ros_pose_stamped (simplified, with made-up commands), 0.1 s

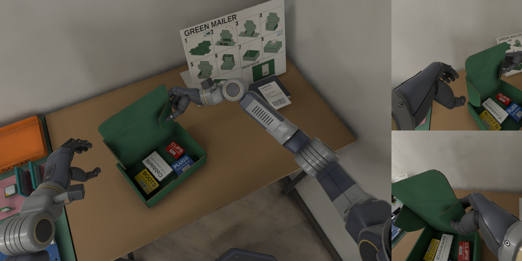R 686 -53 178, -6 84 -53, 100 8 0, 16, tips 14 30 124, 24 62 125, 6 62 125, -9 40 65, -21 39 58. L 632 191 257, 19 -54 -82, -95 12 -30, 52, tips 15 -13 124, 21 -81 125, 4 -80 125, -12 -81 121, -28 -83 109. Base. Camera 268 109 883, 39 -26 -88, -56 -83 -1
right_pose: {position: {x: 0.6856, y: -0.0534, z: 0.1778}, orientation: {x: -0.595, y: -0.642, z: -0.329, w: 0.355}}
right_gripper: {position: 0.0162}
right_thumb: {thumb_x: 0.0142, thumb_y: 0.0304, thumb_z: 0.1241}
right_index: {index_x: 0.0239, index_y: 0.0617, index_z: 0.1252}
right_middle: {middle_x: 0.0063, middle_y: 0.0616, middle_z: 0.1254}
right_ring: {ring_x: -0.0095, ring_y: 0.0400, ring_z: 0.0649}
right_little: {little_x: -0.0214, little_y: 0.0395, little_z: 0.0582}
left_pose: {position: {x: 0.6322, y: 0.1906, z: 0.2569}, orientation: {x: 0.601, y: -0.742, z: 0.282, w: 0.097}}
left_gripper: {position: 0.0520}
left_thumb: {thumb_x: 0.0148, thumb_y: -0.0132, thumb_z: 0.1238}
left_index: {index_x: 0.0207, index_y: -0.0807, index_z: 0.1251}
left_middle: {middle_x: 0.0043, middle_y: -0.0798, middle_z: 0.1251}
left_ring: {ring_x: -0.0124, ring_y: -0.0805, ring_z: 0.1213}
left_little: {little_x: -0.0279, little_y: -0.0825, little_z: 0.1095}
base: {forward: 0.0000, left: 0.0000, turn_left: 0.000}

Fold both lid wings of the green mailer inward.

right_pose: {position: {x: 0.6856, y: -0.0531, z: 0.1779}, orientation: {x: -0.595, y: -0.641, z: -0.329, w: 0.355}}
right_gripper: {position: 0.0144}
right_thumb: {thumb_x: 0.0151, thumb_y: 0.0321, thumb_z: 0.1238}
right_index: {index_x: 0.0238, index_y: 0.0610, index_z: 0.1250}
right_middle: {middle_x: 0.0062, middle_y: 0.0606, middle_z: 0.1250}
right_ring: {ring_x: -0.0095, ring_y: 0.0399, ring_z: 0.0650}
right_little: {little_x: -0.0210, little_y: 0.0397, little_z: 0.0576}
left_pose: {position: {x: 0.6249, y: 0.1843, z: 0.2970}, orientation: {x: 0.548, y: -0.803, z: 0.233, w: -0.019}}
left_gripper: {position: 0.0518}
left_thumb: {thumb_x: 0.0149, thumb_y: -0.0135, thumb_z: 0.1238}
left_index: {index_x: 0.0207, index_y: -0.0805, index_z: 0.1251}
left_middle: {middle_x: 0.0044, middle_y: -0.0800, middle_z: 0.1251}
left_ring: {ring_x: -0.0123, ring_y: -0.0799, ring_z: 0.1214}
left_little: {little_x: -0.0278, little_y: -0.0817, little_z: 0.1094}
base: {forward: -0.0001, left: 0.0000, turn_left: 0.000}
